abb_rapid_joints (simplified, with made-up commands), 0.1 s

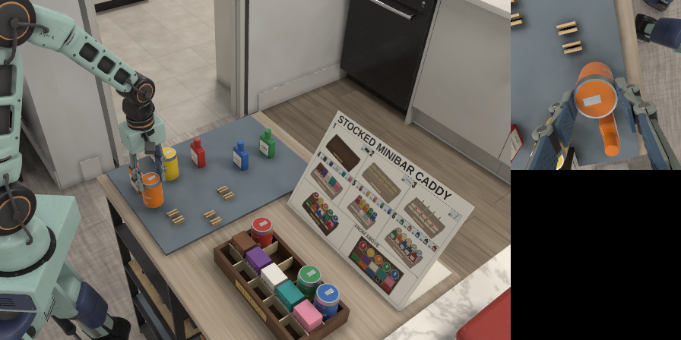R joints -55 14 -3 129 1 37 101, 249 286 998, 0 0 -100, -77 -64 0, 49. Torso joints 418. Base. Camera 541 -671 1909, -1 74 -67, 100 4 2
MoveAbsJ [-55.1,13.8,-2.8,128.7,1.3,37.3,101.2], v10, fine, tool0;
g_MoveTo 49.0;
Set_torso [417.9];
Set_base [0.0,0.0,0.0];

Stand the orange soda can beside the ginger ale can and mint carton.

MoveAbsJ [-51.0,10.8,-4.4,126.2,1.4,42.8,95.8], v300, fine, tool0;
g_MoveTo 39.3;
Set_base [-0.1,0.0,0.0];
